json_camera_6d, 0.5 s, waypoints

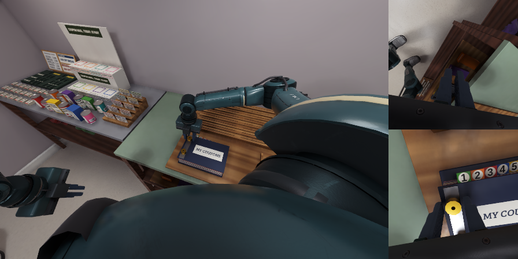R -23 40 666, 0 66 75, 96 22 -19, 34. L -378 200 431, 9 43 90, 0 -90 43, 7. Base. Head -35 49. Camera 609, 0 -66 -75
{"right": {"position": [-0.023, 0.040, 0.666], "rotation": [0.290, -0.721, 0.629, 0.957, 0.218, -0.191], "gripper": 0.034}, "left": {"position": [-0.378, 0.200, 0.431], "rotation": [-0.996, 0.043, 0.080, -0.004, -0.902, 0.433], "gripper": 0.007}, "base": [0.000, 0.000, 0.000], "head": [-0.619, 0.852]}

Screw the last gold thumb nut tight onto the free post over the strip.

{"right": {"position": [-0.022, 0.041, 0.666], "rotation": [-0.737, -0.510, 0.443, 0.675, -0.555, 0.485], "gripper": 0.034}, "left": {"position": [-0.378, 0.200, 0.431], "rotation": [-0.996, 0.044, 0.080, -0.006, -0.903, 0.430], "gripper": 0.009}, "base": [0.000, 0.000, 0.000], "head": [-0.618, 0.851]}
